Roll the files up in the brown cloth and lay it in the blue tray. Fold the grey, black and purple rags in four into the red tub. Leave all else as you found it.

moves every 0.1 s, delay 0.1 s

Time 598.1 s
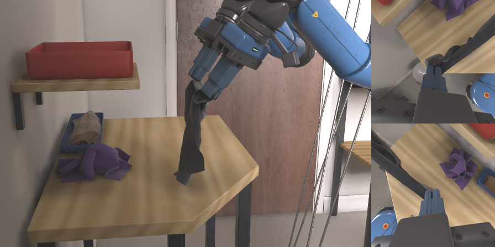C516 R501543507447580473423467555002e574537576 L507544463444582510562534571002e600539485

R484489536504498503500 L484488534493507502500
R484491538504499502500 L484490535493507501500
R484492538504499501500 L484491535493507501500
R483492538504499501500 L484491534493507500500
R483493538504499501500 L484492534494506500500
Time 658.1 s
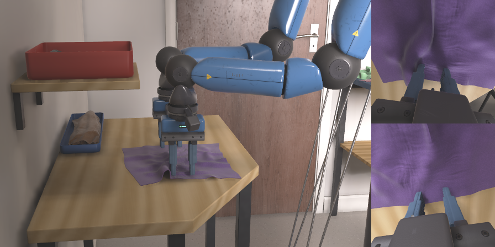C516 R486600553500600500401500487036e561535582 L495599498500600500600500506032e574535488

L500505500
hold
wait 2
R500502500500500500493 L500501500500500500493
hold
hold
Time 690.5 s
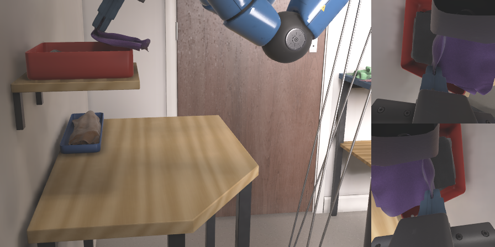C516 R452515492452585478415449489003e534508548 L455515468448585509585551511004e545520474

R474508496501500493500 L475508496501500493500
R477509497501500493500 L477509497501499493500
R479512497501500491500 L479512497501499491500
R481515498501500490500 L481515498501500490500
R486514499501500492500 L486514499501500492500
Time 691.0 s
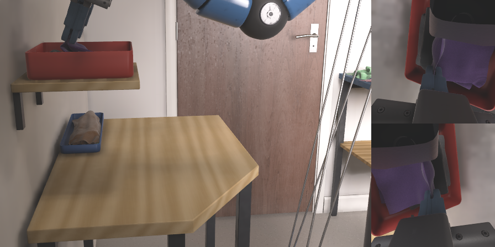C516 R439521490467592480408464488003e522493546 L442521466463592510593536512004e533508473

R492512500500500495500 L492512499501500495500
R498506499500499497500 L497506499
hold
hold
L502499500500500499500
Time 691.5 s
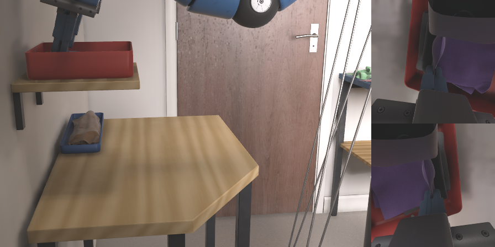C516 R435525489474594480405471487003e516483545 L438525466469594512595530512004e529503472

R500500501
hold
hold
hold
hold
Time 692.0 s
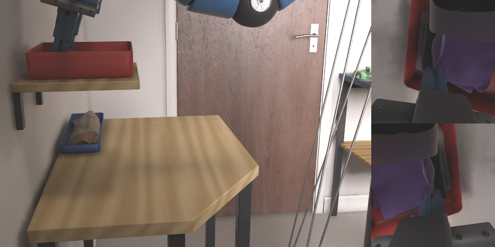C516 R435525489474594480405471487003e516483545 L438525466469595512595529512004e528502472

hold
hold
hold
R499502500 L499502500
R498504500500501500510 L499504500500500500510
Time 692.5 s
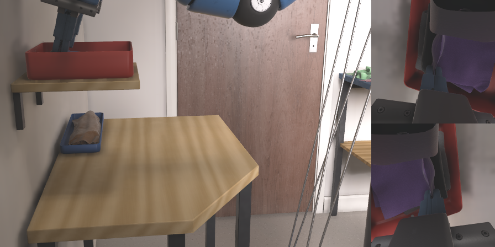C516 R435525489473594480405471487003e516483545 L438525466469594512595529512004e528502472

R497503500500501500509 L498503500500500500508
R496501499500500500521 L496501500500500500520
R496500499 L495499500
R495499500500500500514 L495499499500500500518
R494497500500500502500 L494497499500500502500
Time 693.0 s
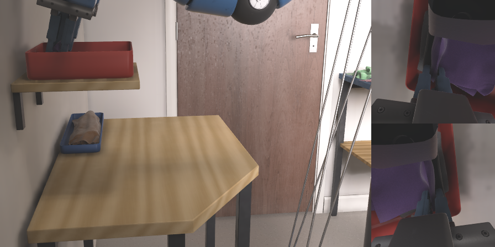C516 R433527489473594481405471488012e515480544 L436526466469594512595529512012e528501472

R494494499500500504500 L494494499500500504500
R494491499499500505500 L494491499499500505500
R494488499499500505500 L495489499499500504500
R495486500499500504500 L496487500500500504500
R497485499500500504493 L497484500500500505493
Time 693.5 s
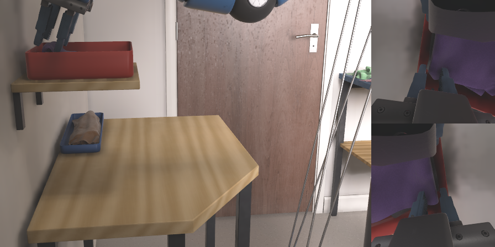C516 R430522489466592480408464488026e515480544 L433522465463592511593536512026e527500472

R501484500500500504500 L501483500499500504500
R506483500 L505484501
R505489501500500501500 L504490501500500501500
R502496500500500501493 L502496501500500501492
R500500500500500500493
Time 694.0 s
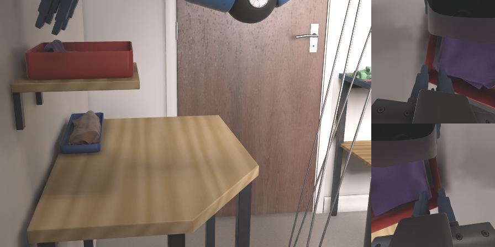C516 R431515489462590479410459488014e517483544 L434515465458590510591541511013e527501472

hold
hold
L500500500
hold
hold
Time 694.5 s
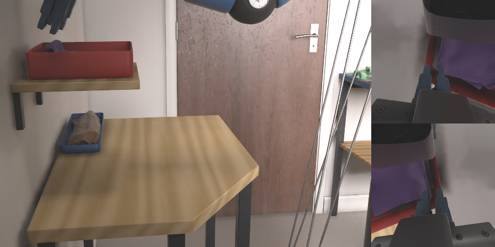C516 R430515489462590479409459488012e517483544 L434515465458590510591541511012e527501472

R503504501500500499496 L503504501500499499497
R505510502501500499500 L504510502500499498496
R505516503501500498495 L505515503499500497500
R504519503501501497500 L504518503499500497497
R500520502501501498500 L500520502
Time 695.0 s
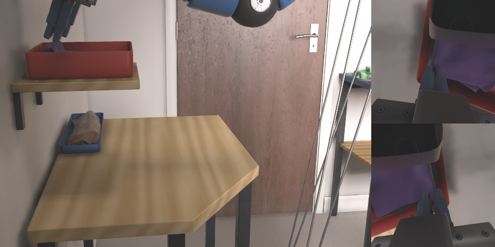C516 R432520490464591480408462488005e517485545 L435520466461592509592538512000e528502472

R497520500501500499497 L497520500500500499500
R496516500 L496517500500500499500
R497511500500500499500 L496511500
R498506500 L498505500
R500501500
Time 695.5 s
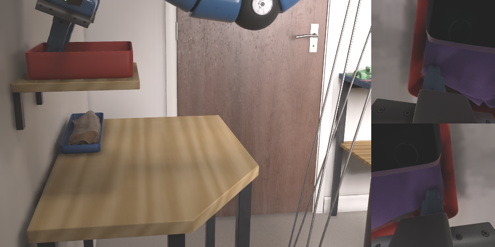C516 R431529490467592482407464488000e517483545 L434529466463592509592536512000e529504473

R500494500 L501495500
R500487500 L501488500
R502479500500500501500 L502479500
R506473501500500503500 L506473501500500502500
R513471502499500505500 L512471502499500505500
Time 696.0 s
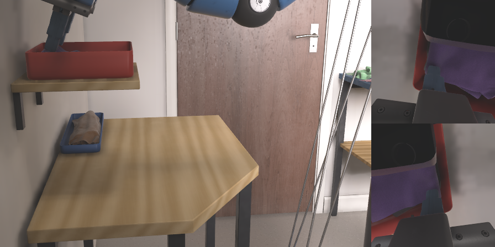C516 R431522490466592481408463488000e516483545 L434522466462592509592537512000e528503473

R517474502499500507500 L517473502499500507500
R512484501 L513483502500500505500
R505495501500500502500
hold
R498502500
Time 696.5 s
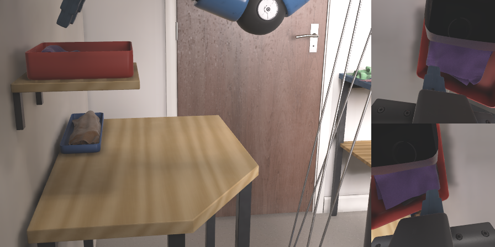C516 R437513491458589480411456488000e521491545 L440513467455589508589544512000e531506473

hold
hold
R509498503500500502509 L510498501499500502509
R519497506500500504524 L519497502498500504524
R529497510500500506500 L529497503498499506500
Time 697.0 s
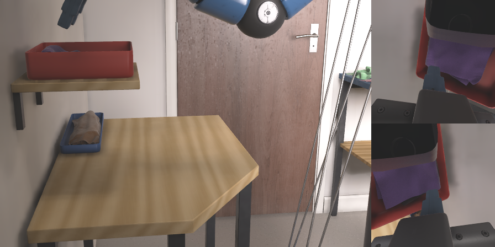C516 R438514491457588481412454488000e522493545 L442513467454588507588546511000e532508473

R535496513500501508540 L536496504498499508540
R538496515500501509500 L540496504498499508500
R538497515500501508525 L540496504498499508540
R536500517501501507500 L537499503498499507528
R533503519501501506512 L535503501498499506525
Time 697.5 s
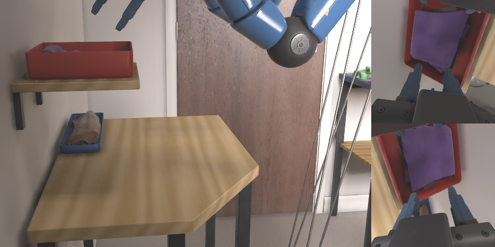C516 R458512499444580481420441490054e537513550 L462511469441580503580559511048e548522476

R531506523501501503500 L534507499498499504500
R530509526501501502511 L534509499498499502511
R528511528502501502500 L533510498498499502500
R528512529502502501512 L532511497498499502512
R528512529 L532511497499499502500
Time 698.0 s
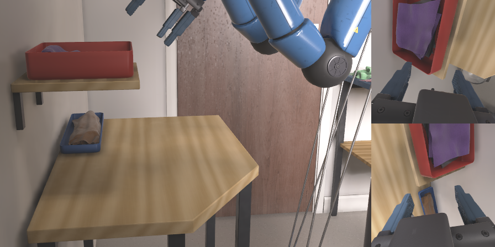C516 R475516513438577484423436490084e552526560 L481516469435576499576565510084e567533479

R528513528502501500505 L532512498499499501505
R526516529 L529515498498499500500
R522519530502501498500 L526518498499499498500
R518523529502502496500 L523521499499499497500
R515526529502502495500 L520523500499499496500
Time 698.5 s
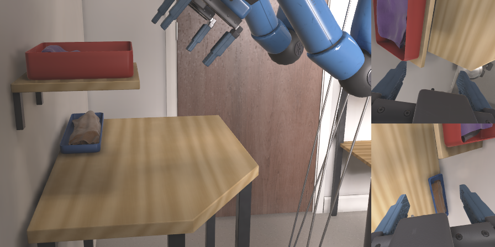C516 R489525529439578487422438490094e566535573 L497524467435576496575565510094e586538482

R515527529502501495500 L519525500499499494500
R515527530503501495500 L519525500499499494500
R516528530503501494500 L520525500500499495500
R516527529502501494500 L519523500500499495500
R512521523502501496500 L516519500499499496500
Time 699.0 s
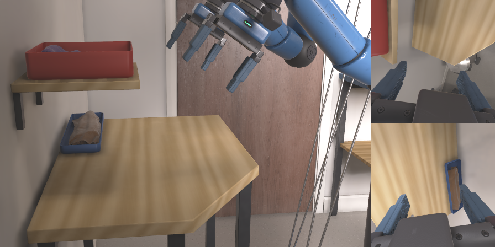C516 R498540546447585492416447489094e579539586 L508538467443582494581558511094e602539485

R508514516501500497500 L511513500499499497500
R504507508 L505507500
R501502502
hold
hold
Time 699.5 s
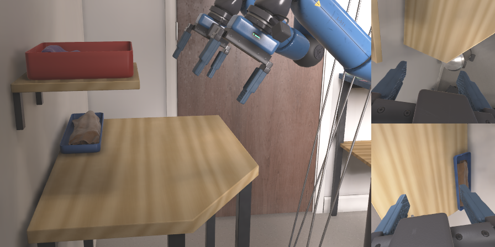C516 R501546552450586493414450488094e586539592 L512543467446584492583555511094e608539487

R500500500
hold
hold
R500500500
hold
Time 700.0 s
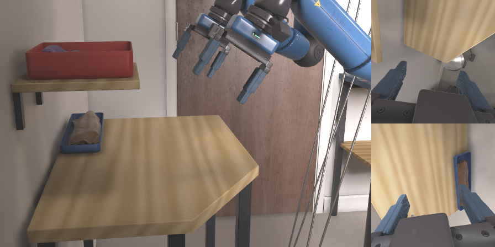C516 R501546552450587493414450488094e586539592 L512543467446584492583555511094e608539487

hold
R500500500
hold
hold
R500500500
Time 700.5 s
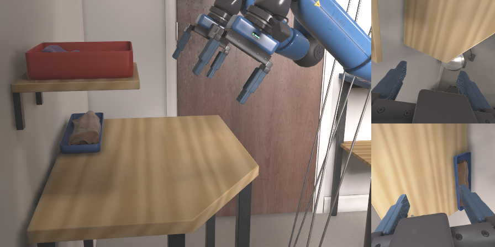C516 R501546551450587493414450488094e586539592 L512543467446584492583555511094e608539487

done
